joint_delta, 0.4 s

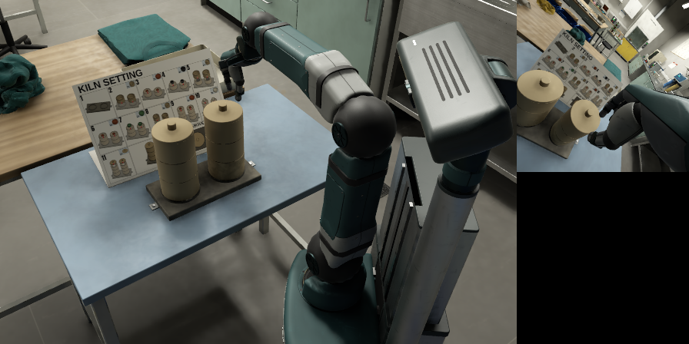R joints 58 -10 105 47 0, 311 -374 331, 1 -2 -100, 53 -85 2, 21, tips 15 22 124, 16 71 125, 6 44 74. Torso joints 475. Base. Camera 156 680 1006, 7 -75 -66, -100 -9 0

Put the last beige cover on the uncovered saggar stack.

R501498499513501500t500500500i500500500m500500500
